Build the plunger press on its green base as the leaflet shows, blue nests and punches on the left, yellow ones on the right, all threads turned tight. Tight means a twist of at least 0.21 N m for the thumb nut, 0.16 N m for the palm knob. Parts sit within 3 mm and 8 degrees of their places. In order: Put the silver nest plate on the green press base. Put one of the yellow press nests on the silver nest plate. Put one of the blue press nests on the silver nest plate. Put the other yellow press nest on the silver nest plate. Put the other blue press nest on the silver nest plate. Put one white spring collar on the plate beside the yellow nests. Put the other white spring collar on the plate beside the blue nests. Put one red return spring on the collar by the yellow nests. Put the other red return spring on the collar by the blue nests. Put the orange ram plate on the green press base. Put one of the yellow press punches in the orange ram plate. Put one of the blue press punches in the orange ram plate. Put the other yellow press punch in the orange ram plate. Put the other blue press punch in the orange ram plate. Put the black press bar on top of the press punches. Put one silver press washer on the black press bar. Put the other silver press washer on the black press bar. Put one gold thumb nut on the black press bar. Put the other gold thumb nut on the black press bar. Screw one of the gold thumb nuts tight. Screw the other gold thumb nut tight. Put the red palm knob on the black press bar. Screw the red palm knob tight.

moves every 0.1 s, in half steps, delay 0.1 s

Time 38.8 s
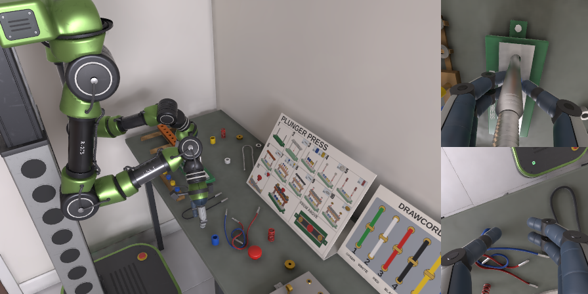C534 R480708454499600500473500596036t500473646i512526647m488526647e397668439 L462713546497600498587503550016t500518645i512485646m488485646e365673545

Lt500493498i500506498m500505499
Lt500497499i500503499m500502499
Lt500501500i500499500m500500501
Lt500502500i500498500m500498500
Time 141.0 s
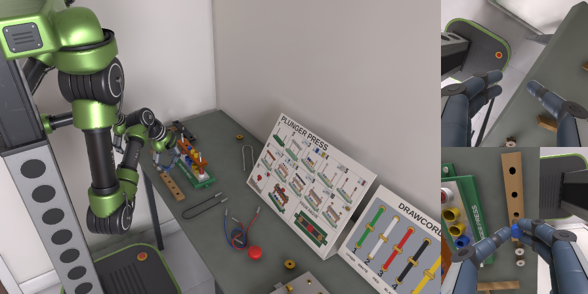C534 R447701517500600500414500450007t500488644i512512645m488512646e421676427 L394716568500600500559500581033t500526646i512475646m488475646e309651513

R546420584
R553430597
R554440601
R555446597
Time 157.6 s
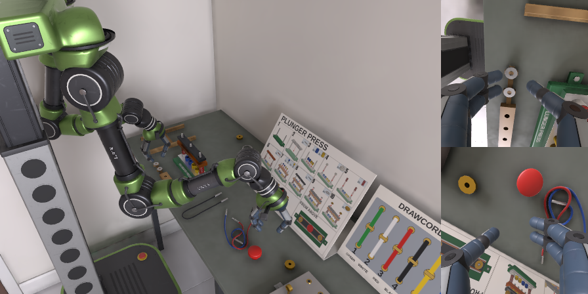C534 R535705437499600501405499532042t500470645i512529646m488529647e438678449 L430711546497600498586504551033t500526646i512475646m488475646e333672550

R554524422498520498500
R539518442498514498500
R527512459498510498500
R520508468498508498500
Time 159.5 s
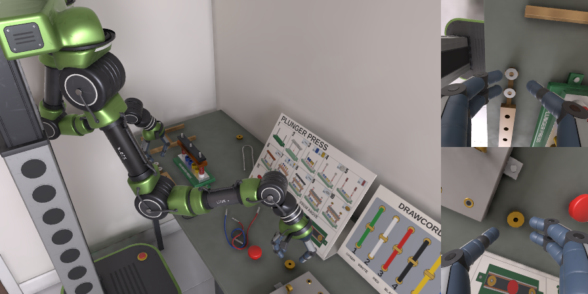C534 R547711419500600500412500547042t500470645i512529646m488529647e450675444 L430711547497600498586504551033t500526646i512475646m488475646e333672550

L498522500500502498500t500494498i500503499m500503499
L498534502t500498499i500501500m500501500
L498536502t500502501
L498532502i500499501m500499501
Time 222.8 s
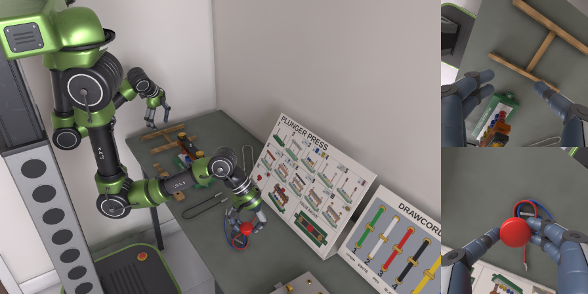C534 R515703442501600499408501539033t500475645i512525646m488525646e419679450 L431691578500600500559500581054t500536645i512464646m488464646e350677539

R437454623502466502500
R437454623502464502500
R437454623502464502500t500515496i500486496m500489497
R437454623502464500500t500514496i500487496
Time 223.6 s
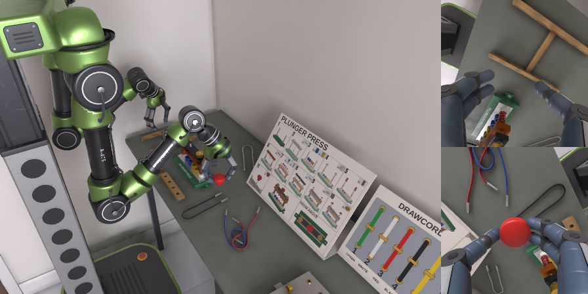C534 R494687483501600499400501500033t500474645i512524646m488525646e415679444 L431691578500600500559500581054t500536645i512464646m488464646e350677539

R436454625502464502500
R436454625502464502500
R436454625502464502500t500514496i500487496m500489497
R437454623502466502500
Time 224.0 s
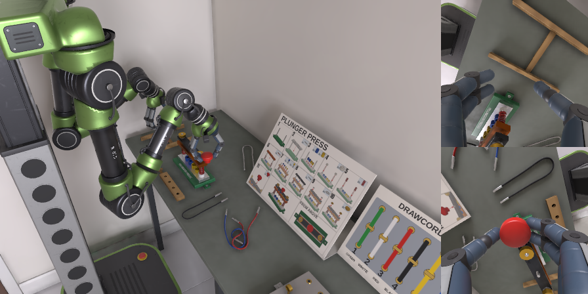C534 R484679504501600499402500479033t500474645i512524646m488525646e423679449 L431691578500600500559500581054t500536645i512464646m488464646e350677539

R437454623502466502500
R437454623502466500500
R442464616502468500500
R450480599502472500500
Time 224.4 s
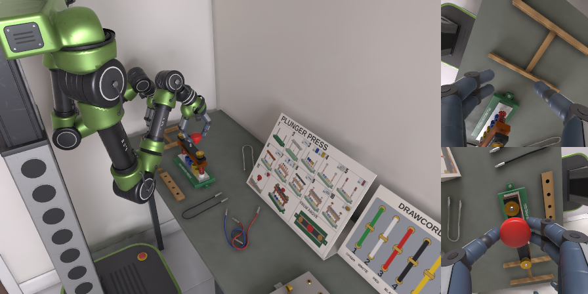C534 R474672525501600499408500460033t500474645i512524646m488525646e430678462 L431691578500600500559500581054t500536645i512464646m488464646e350677539

R463492570502480502500
R479498538502488502500
hold
hold
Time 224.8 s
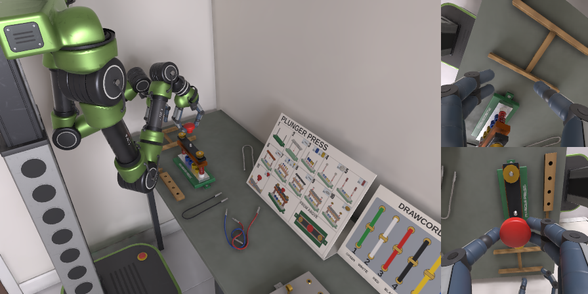C534 R468671536500600499413500451033t500474645i512524646m488525646e431676471 L431691578500600500559500581054t500536645i512464646m488464646e350677539

hold
R498516498
R498534498
R498554496
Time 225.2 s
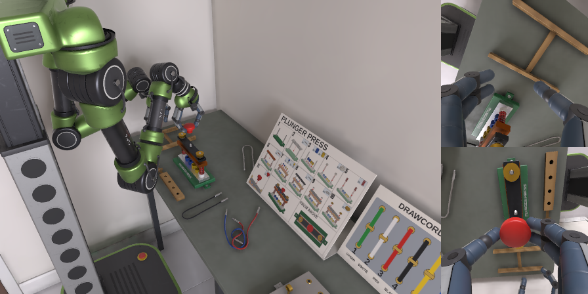C534 R468672536500600500413500450033t500474645i512524646m488525646e431676471 L431691578500600500558500581054t500536645i512464646m488464646e350677539

R498558496
R498552496
R498542496
R498528496
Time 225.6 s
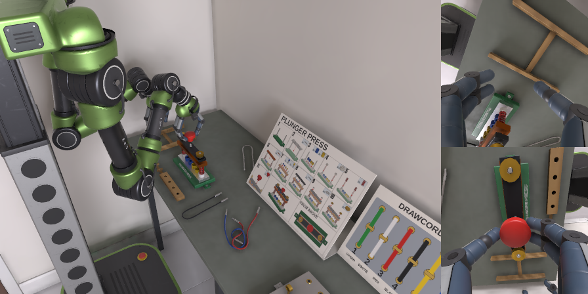C534 R468681536500600500413500450033t500474645i512524646m488525646e429678464 L431691578500600500559500581054t500536645i512464646m488464646e350677539

R498520498
R498516498502500498500
R498516498
hold
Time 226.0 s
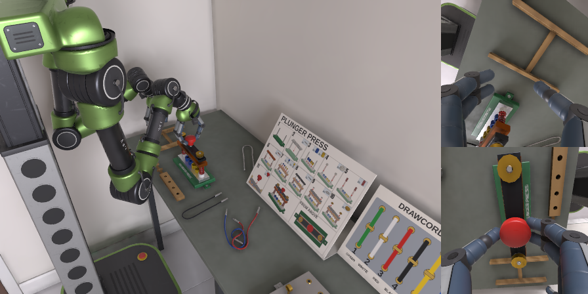C534 R468685536500600500413500450033t500474645i512524646m488525646e428678461 L431691578500600500559500581054t500536645i512464646m488464646e350677539

hold
hold
R500500500500500500500t500511497i500490497m500492498
Rt500504499i500496499m500497499
Rt500499500i500501500m500501500
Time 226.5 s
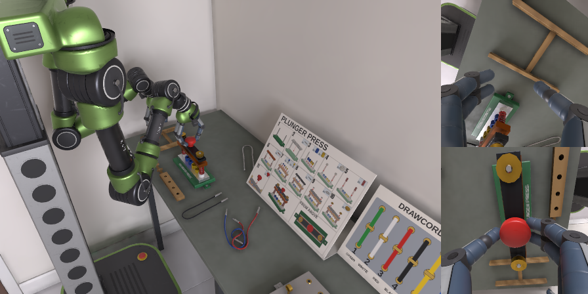C534 R468686536500600500413500450033t500474645i512524646m488525646e427678460 L431691578500600500559500581054t500536645i512464646m488464646e350677539

Rt500498500i500502500m500502500
Rt500497500i500503500m500503500
R498500498t500496500i500504500m500504500
Rt500494500i500507500m500506500
Ri500505500
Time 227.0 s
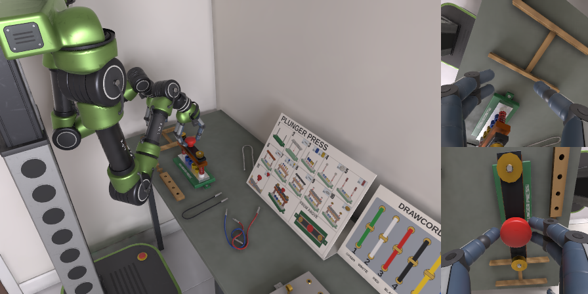C534 R468686536500600500413500450041t500471645i512528646m488529646e427678460 L431691578500600500559500581054t500536645i512464646m488464646e350677539

hold
hold
R498498498500500498500
R498500498503498492500
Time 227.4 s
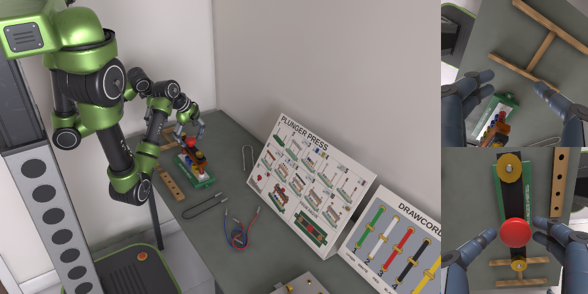C534 R468686536500600500413500450050t500466645i512533646m488533646e427678460 L431691578500600500559500581054t500536645i512464646m488464646e350677539

R496500498508496487500
R497502496510494483500
R497502494512494481500
hold
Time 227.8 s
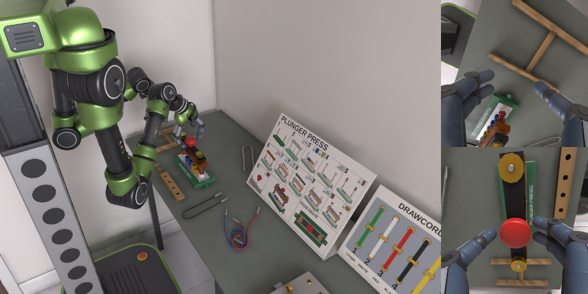C534 R468686535507600504415508448050t500466645i512533646m488533646e426679456 L431691578500600500559500581054t500536645i512464646m488464646e350677539

R498500498505498493500
hold
hold
hold
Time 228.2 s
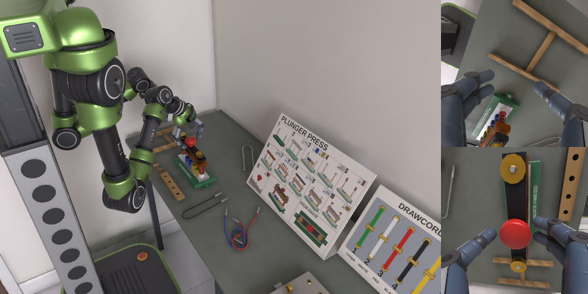C534 R468687535512599507416514447050t500466645i512533646m488533646e424679452 L431691578500600500559500581054t500536645i512464646m488464646e350677539

hold
R492500469
R481500443
R464500431
R448500443
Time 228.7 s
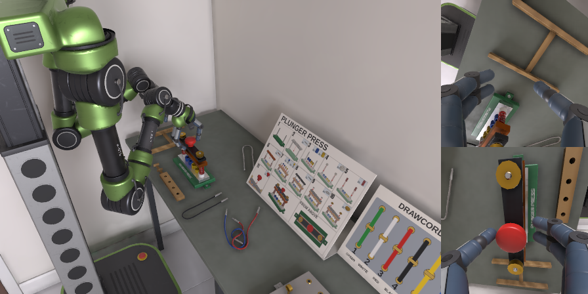C534 R467687532512599507416514447051t500465645i512533646m488533646e423679448 L431691578500600500559500581054t500536645i512464646m488464646e350677539

R434500476t500505500
R428500509t500509500
R440500543t500509500
R460500568t500505500
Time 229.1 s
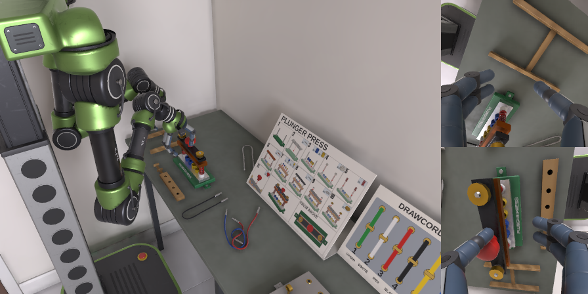C534 R459687524513599507415514449051t500465645i512533646m488533646e422679440 L432691577500600501559500581054t500536645i512464646m488464646e350677539

R494500568t500499500
R521500557t500496501
R542500535t500495501
R553500514t500494501
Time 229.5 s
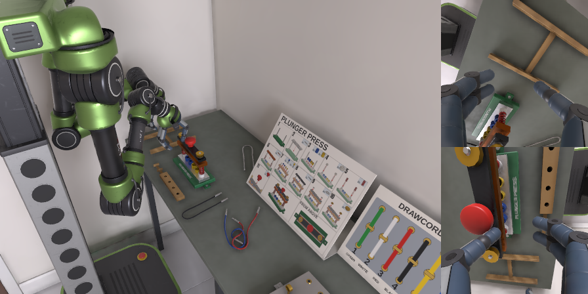C534 R455687535512599507416514447044t500472645i512533646m488533646e423679449 L431691579500600500558500581054t500536645i512464646m488464646e349677539

R554500490t500492501
R550500472
R536500454t500497500
R521500446
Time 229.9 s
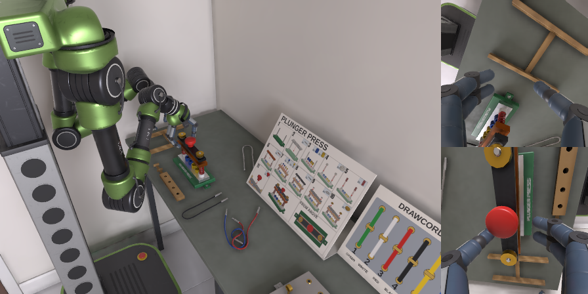C534 R463687536512599507417514447053t500463646i512533646m488533646e424679451 L431691579500600500558500581054t500536645i512464646m488464646e350677539

R499500443
R480500449t500503499
R462500461t500504499
R448500478t500507499
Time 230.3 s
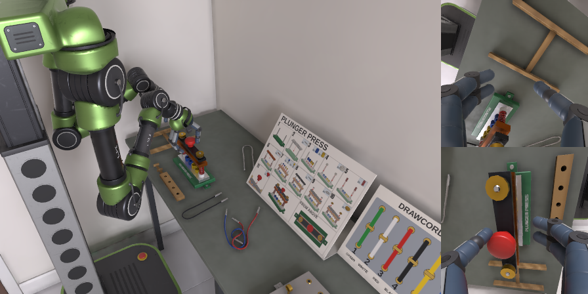C534 R465687527512599508416514447056t500460646i512533646m488533646e422679444 L431691578500600500559500581054t500536645i512464646m488464646e350677539

R441500501t500508499
R441498523t500508499
R454500549t500505500
R475500559
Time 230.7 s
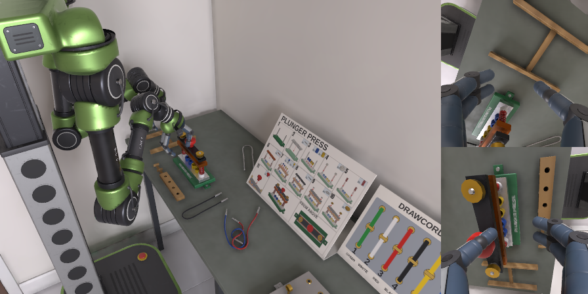C534 R457687525512599507416514448047t500469644i512533646m488533646e422679440 L431691578500600500559500581054t500536645i512464646m488464646e350677539

R501500561t500498501
R522500553t500496501
R542500535t500494501
R552500516t500492501
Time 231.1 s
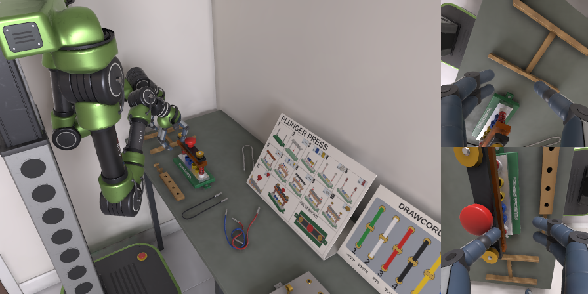C534 R455687535512599507416514447043t500473644i512533646m488533646e423679448 L431691578500600500558500581054t500536645i512464646m488464646e349677539

R555500493t500491501
R552500472t500492501
R538500454t500496501
R521500446
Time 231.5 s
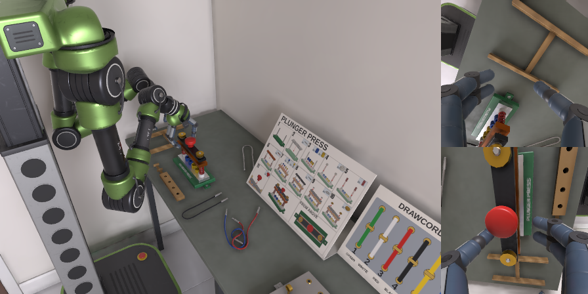C534 R463687536512599507417514447053t500463646i512533646m488533646e424679451 L431691579500600500558500581054t500536645i512464646m488464646e350677539

R499500445t500501500
R482498449t500503499
R462500463t500505499
R448500478t500507499
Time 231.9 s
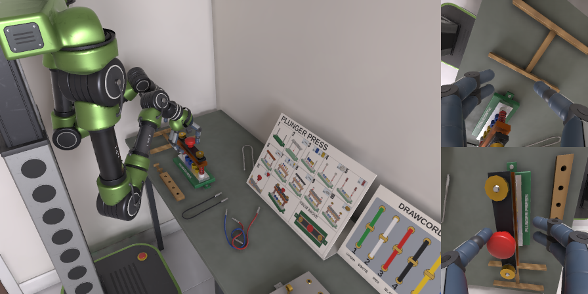C534 R465687527512599508416514447057t500460646i512533646m488533646e422679444 L431691578500600500559500581054t500536645i512464646m488464646e350677539

R441500501t500508499
R441500523t500508499
R454500549t500505500
R474500561
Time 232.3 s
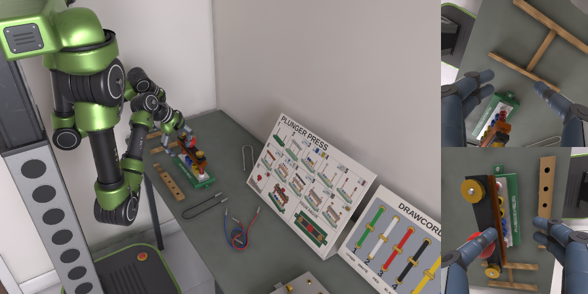C534 R457687525512599507416514448048t500469645i512533646m488533646e422678439 L431691578500600501559500581054t500536645i512464646m488464646e350677539

R503500561t500498501
R524500553t500496501
R542500535t500494501
R552500516t500492501
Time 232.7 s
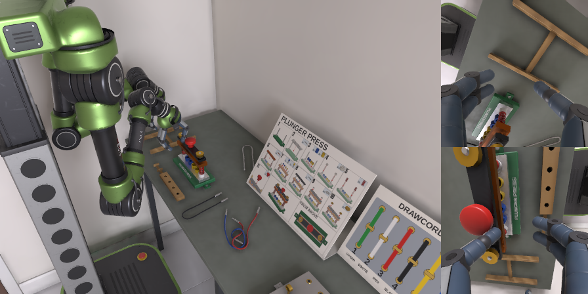C534 R455687535512599507416514447043t500473645i512533646m488533646e423679448 L431691578500600500558500581054t500536645i512464646m488464646e349677539

R555500493t500490501
R554500474t500491501
R546500471
R537500478
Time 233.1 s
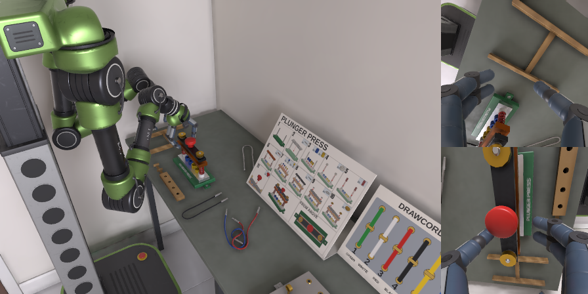C534 R463687536512599507417514447054t500462646i512533646m488533646e424679451 L431691579500600500558500581054t500536645i512464646m488464646e350677539

R523498491t500502500
Rt500504499
hold
hold
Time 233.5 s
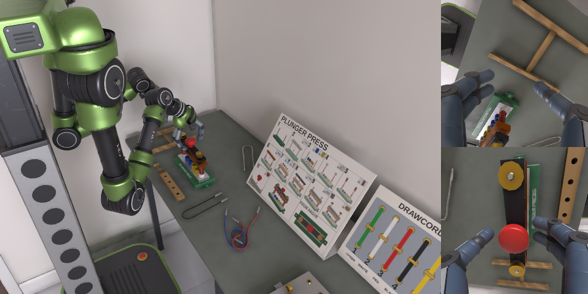C534 R468687533512599507416514447053t500463646i512533646m488533646e424679450 L431691578500600500559500581054t500536645i512464646m488464646e350677539

Rt500501500
hold
R495498489
R487498474
R479498459
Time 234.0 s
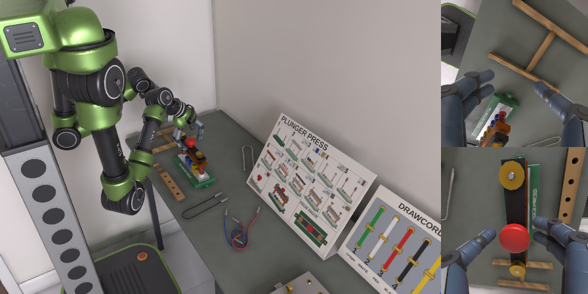C534 R468687533512599507416514447051t500465645i512533646m488533646e424679450 L431691578500600500559500581054t500536645i512464646m488464646e350677539

R472500452
R463500455
R452500468t500504500
R443500487t500506500
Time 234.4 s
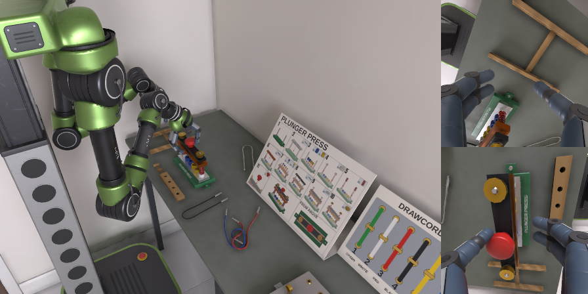C534 R465687527512599507416514448055t500461646i512533646m488533646e422679442 L431691578500600500559500581054t500536645i512464646m488464646e350677539

R440500513t500507499
R447500536t500505499
R463500556
R489500561t500499501
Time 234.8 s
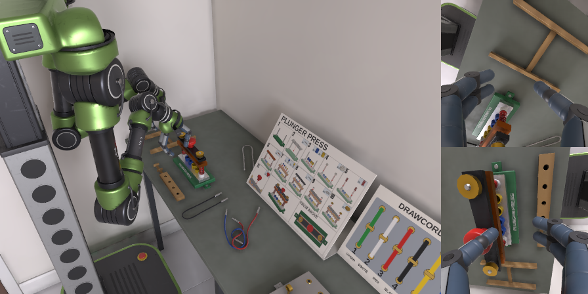C534 R456687526512599507416514448047t500469645i512533646m488533646e422679440 L431691578500600500559500581054t500536645i512464646m488464646e350677539

R513500558t500497501
R533500544t500495501
R549500526t500493501
R556500505t500491501
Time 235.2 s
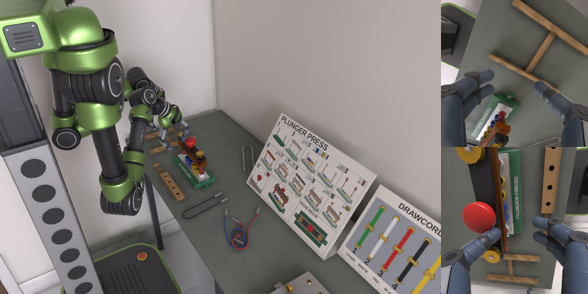C534 R455687534512599507416514447044t500472645i512533646m488533646e424679449 L431691578500600500558500581054t500536645i512464646m488464646e349677539

R555500482t500491501
R545500463t500494501
R530500449
R511500445t500501500
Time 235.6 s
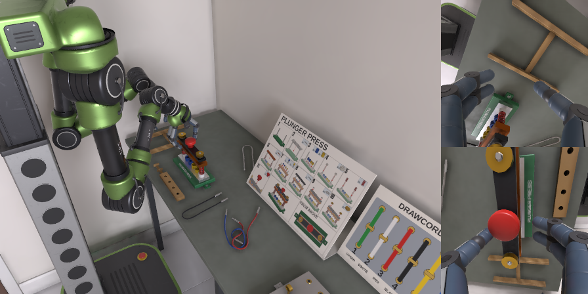C534 R464687535512599507416514447055t500461646i512533646m488533646e424679450 L431691579500600500559500581054t500536645i512464646m488464646e350677539

R490500446t500503500
R471500456t500504499
R455500468t500505499
R445500489t500507499
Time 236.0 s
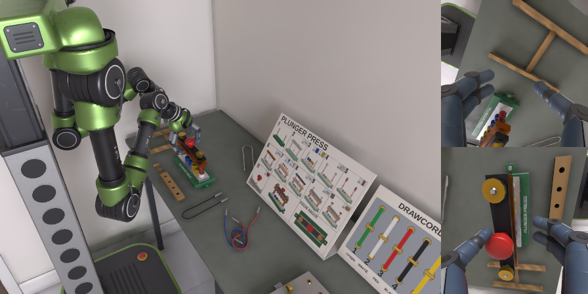C534 R464687526512599507416514447056t500460646i512533646m488533646e421679442 L431691578500600500559500581054t500536645i512464646m488464646e350677539

R440500513t500508499
R447498536t500507500
R463500556
R489500561
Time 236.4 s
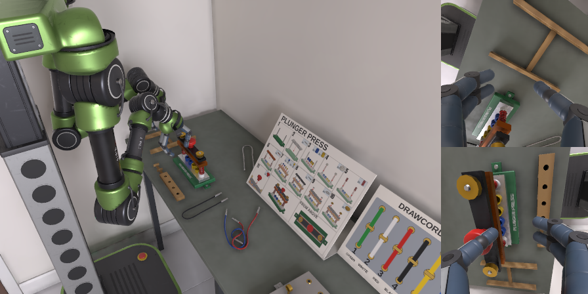C534 R456687525512599507416514448047t500469645i512533646m488533646e422679440 L431691578500600501559500581054t500536645i512464646m488464646e350677539

R513500558t500497500
R533500544t500495501
R549500528t500493501
R556500507t500491501
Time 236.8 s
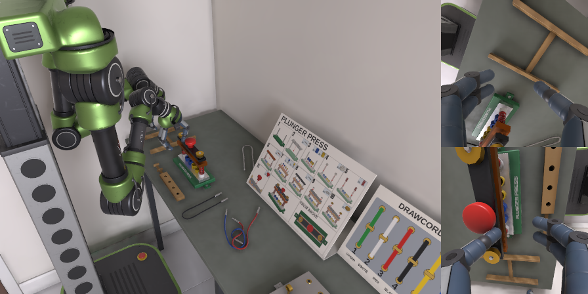C534 R455688535512599507416514447043t500473644i512533646m488533646e423679449 L431691578500600500558500581054t500536645i512464646m488464646e349677539

R555500482t500490501
R547500459t500493500
R531500441t500497500
R526500451t500501500
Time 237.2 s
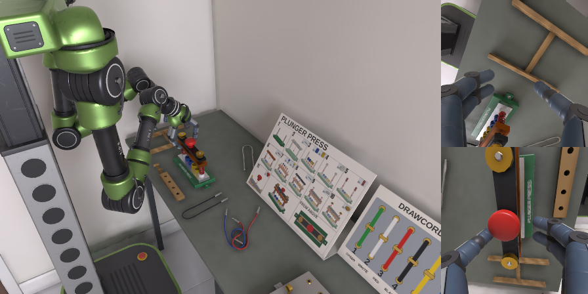C534 R464688535512599507416514447055t500461646i512533646m488533646e424679450 L431691579500600500558500581054t500536645i512464646m488464646e350677539

R533500480t500503500
R521500525t500504500
R492498568t500504500
R461498570
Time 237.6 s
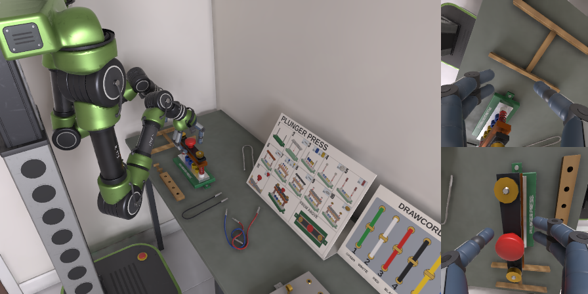C534 R469688530512599507416514447053t500463646i512533646m488533646e423679447 L431691578500600500559500581054t500536645i512464646m488464646e350677539

R447498538
R460498495
R492498465
R518500450
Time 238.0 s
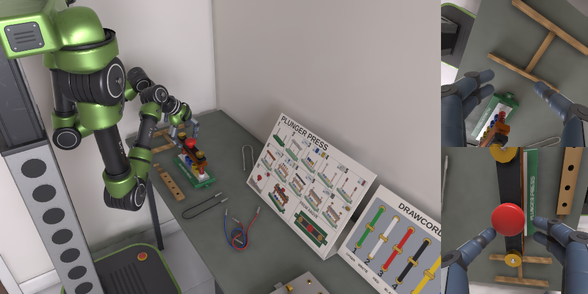C534 R463688538512599507416514447051t500465646i512533646m488533646e424679453 L431691579500600500559500581054t500536645i512464646m488464646e350677539

R529500441
R529502447500500500500t500505499
R527500473t500507499
R520498502t500507499
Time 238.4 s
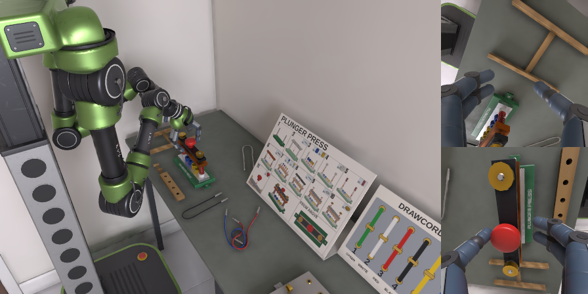C534 R466688531512599507416514447054t500462646i512533646m488533646e423679446 L431691579500600500558500581054t500536645i512464646m488464646e350677539

R509498525t500503500
R499500528t500499500
R496500520
hold
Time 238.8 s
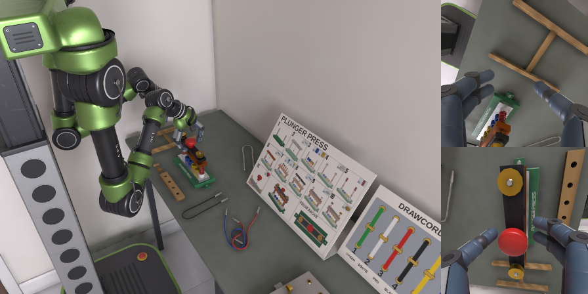C534 R468688532512599508416514447049t500467645i512533646m488533646e423679449 L431691578500600500559500581054t500536645i512464646m488464646e350677539

hold
hold
R487500523
R475500543
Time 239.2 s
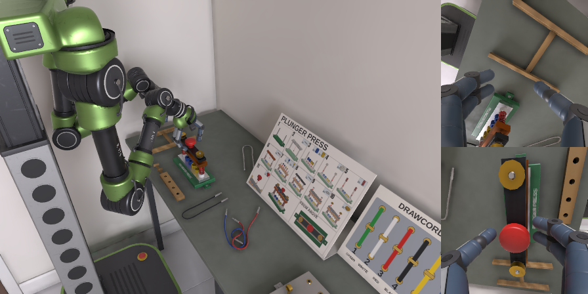C534 R468688534512599508416514447050t500466645i512533646m488533646e424679450 L431691578500600500559500581054t500536645i512464646m488464646e350677539

R461498536
R459498507
R481498476
R507500457
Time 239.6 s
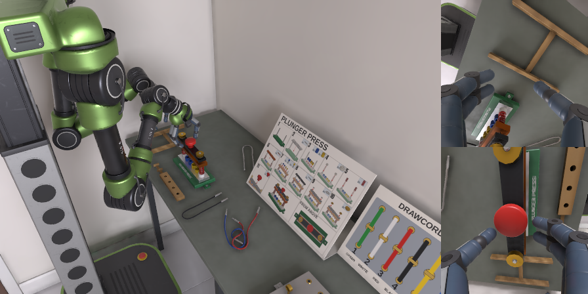C534 R463688539512599508416514447050t500466645i512533646m488533646e424679453 L431691578500600500559500581054t500536645i512464646m488464646e350677539

R525498445
R529500441
R533500460t500506500
R533500494t500507500
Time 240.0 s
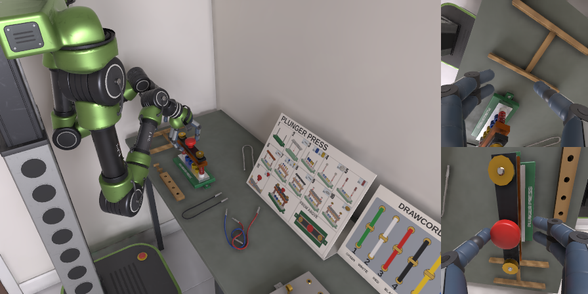C534 R466688532512599508417514447055t500461646i512533646m488533646e423679447 L431691579500600500558500581054t500536645i512464646m488464646e350677539

R509498543
R475498574t500501500
R451500557t500499500
R449500518
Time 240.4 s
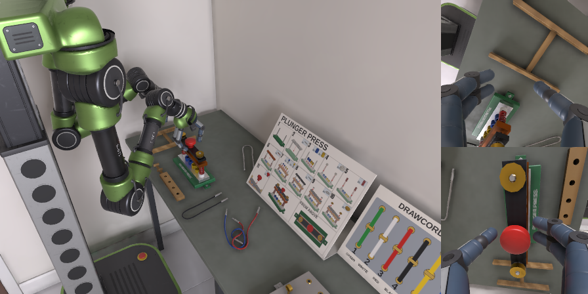C534 R468688535512599508416514447049t500467646i512533646m488533646e424679451 L431691578500600500559500581054t500536645i512464646m488464646e350677539

R477500477
R507498457
R527498445
R532500439
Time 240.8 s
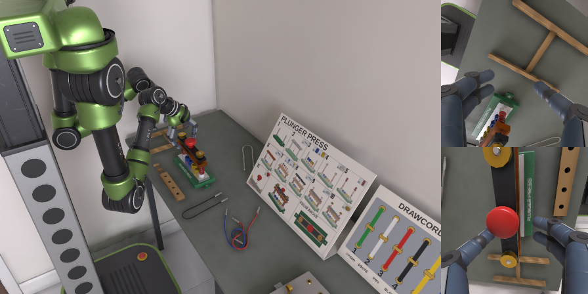C534 R463688536512599508417515447053t500463646i512533646m488533646e424679450 L431691578500600500558500581054t500536645i512464646m488464646e350677539

R535500460t500506499
R533500494t500507499
R509498543
R475500574t500501500
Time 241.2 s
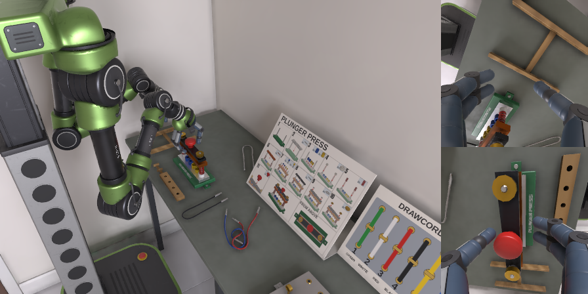C534 R469688530512599508417514447050t500466645i512533646m488533646e422679446 L431691578500600500559500581054t500536645i512464646m488464646e350677539

R451500557t500499500
R449498518
R477498477
R507498457
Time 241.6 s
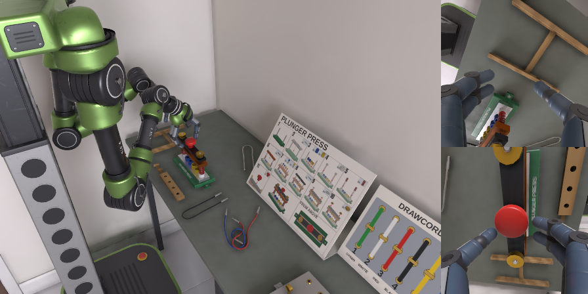C534 R463688539512599507417514447050t500467645i512533646m488533646e424679453 L431691579500600500559500581054t500536645i512464646m488464646e350677539

R525500445
R532502439t500502500
R535502460t500505500
R533500494t500507500
